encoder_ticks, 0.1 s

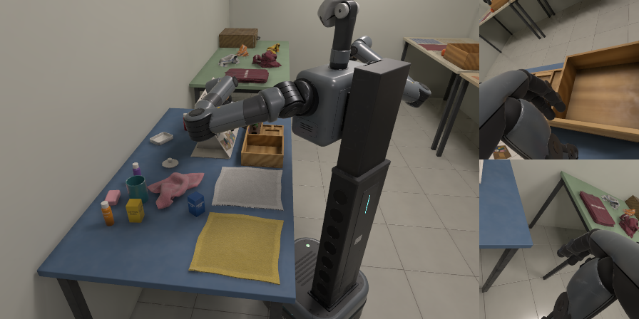R joints -36 58 53 136 76 -81 11, 372 -479 265, 0 0 -100, 100 0 0, 96, tips 17 -13 122, 29 106 123, 6 107 125, -18 107 121. L joints 37 72 -38 127 103 -69 -42, 436 138 154, -1 4 -100, 11 99 4, 46, tips 17 -16 124, 26 -78 124, 6 -78 125, -13 -40 67. Torso joints 661. Base. Camera -599 968 789, 66 -54 -52, -63 -78 -1
1638,2706,2651,3593,2916,1132,2173,96,17,-13,122,29,106,123,6,107,125,-18,107,121,2465,2865,1620,3496,3215,1265,1573,46,17,-16,124,26,-78,124,6,-78,125,-13,-40,67,661,0,0,2048

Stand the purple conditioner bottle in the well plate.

1638,2707,2651,3593,2916,1132,2173,96,17,-13,122,29,106,124,6,107,125,-18,107,121,2424,2945,1662,3499,3304,1237,1455,46,17,-16,124,26,-78,124,6,-78,124,-13,-40,67,660,0,0,2048
